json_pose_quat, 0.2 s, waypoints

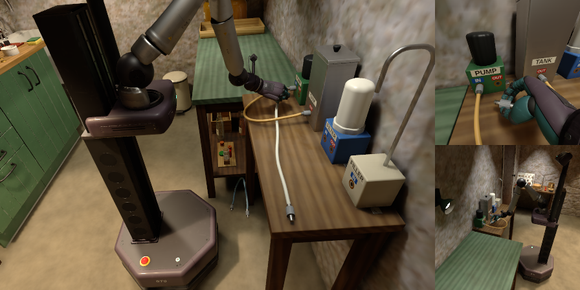R 585 220 852, 40 52 -76, 87 -48 13, 15, tips 15 32 124, 24 61 125, 7 63 126, -10 42 56, -22 42 51. Base. Camera 333 -790 1402, -3 78 -62, 100 -2 -7
{"arm": {"position": [0.585, 0.220, 0.852], "rotation": [0.122, -0.795, -0.496, -0.327], "gripper": 0.015, "thumb": [0.015, 0.032, 0.124], "index": [0.024, 0.061, 0.125], "middle": [0.007, 0.063, 0.126], "ring": [-0.010, 0.042, 0.056], "little": [-0.022, 0.042, 0.051]}, "base": [0.000, 0.000, 0.000]}

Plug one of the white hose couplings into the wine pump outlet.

{"arm": {"position": [0.589, 0.225, 0.853], "rotation": [0.097, -0.847, -0.403, -0.334], "gripper": 0.000, "thumb": [0.018, 0.056, 0.115], "index": [0.022, 0.050, 0.121], "middle": [0.005, 0.050, 0.119], "ring": [-0.011, 0.043, 0.056], "little": [-0.021, 0.041, 0.051]}}
